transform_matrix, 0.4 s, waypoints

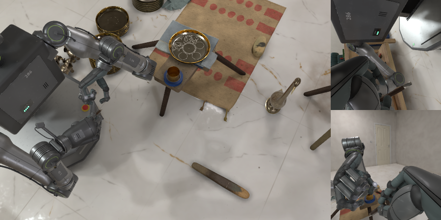R 459 39 704, -27 65 -71, 67 66 34, 1, tips 19 41 147, 27 57 147, 8 62 150, -12 51 67, -26 50 61. L 431 92 686, 52 -56 -65, 79 60 11, 15, tips 20 -33 128, 21 -79 129, 8 -52 88, -12 -48 78, -26 -46 71. Camera 934 -191 1732, -21 36 -91, 86 51 0
right matrix: -0.694 0.667 -0.272 0.459 0.382 0.661 0.646 0.039 0.610 0.344 -0.714 0.704; gripper: 0.001; thumb: 0.019 0.041 0.147; index: 0.027 0.057 0.147; middle: 0.008 0.062 0.150; ring: -0.012 0.051 0.067; little: -0.026 0.050 0.061
left matrix: -0.324 0.791 0.519 0.431 0.570 0.601 -0.560 0.092 -0.755 0.115 -0.645 0.686; gripper: 0.015; thumb: 0.020 -0.033 0.128; index: 0.021 -0.079 0.129; middle: 0.008 -0.052 0.088; ring: -0.012 -0.048 0.078; little: -0.026 -0.046 0.071

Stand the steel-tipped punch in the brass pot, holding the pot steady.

right matrix: -0.693 0.668 -0.273 0.459 0.383 0.661 0.645 0.039 0.611 0.342 -0.714 0.705; gripper: 0.000; thumb: 0.017 0.053 0.144; index: 0.026 0.055 0.146; middle: 0.006 0.052 0.144; ring: -0.012 0.051 0.066; little: -0.025 0.049 0.061
left matrix: -0.701 0.508 0.501 0.460 0.328 0.853 -0.406 0.123 -0.633 -0.121 -0.764 0.682; index: 0.021 -0.080 0.129; little: -0.025 -0.046 0.071
